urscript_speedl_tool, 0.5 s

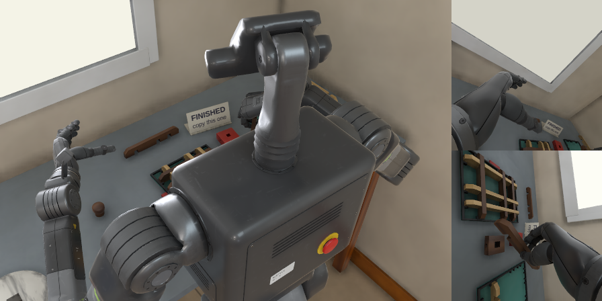R 103 921 1077, 9 90 42, -99 6 9, 7, tips 15 38 125, 22 61 125, 3 60 125, -10 40 66, -21 39 60. L -306 779 852, 53 22 82, 81 13 -57, 96, tips 15 12 123, 21 -106 124, 4 -106 125, -13 -107 122, -28 -104 102. Base. Camera 1057, 1 69 72, 100 -2 0

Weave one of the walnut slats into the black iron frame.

speedl(in_tool([-0.144, -0.111, 0.107, -0.50, -0.09, -0.92]), a=5) # right
rq_move(255) # right
set_thumb([0.000, 0.000, 0.000]) # right
set_index([0.000, 0.000, 0.000]) # right
set_middle([0.000, 0.000, 0.000]) # right
set_ring([0.000, 0.000, 0.000]) # right
set_little([0.000, 0.000, 0.000]) # right
speedl(in_tool([0.000, 0.000, 0.001, 0.00, 0.00, 0.00]), a=5) # left
rq_move(0) # left
set_thumb([0.000, 0.000, 0.000]) # left
set_index([0.000, 0.000, 0.000]) # left
set_middle([0.000, 0.000, 0.000]) # left
set_ring([0.000, 0.000, 0.000]) # left
set_little([0.000, 0.000, 0.000]) # left
set_base([0.000, 0.000, 0.000])
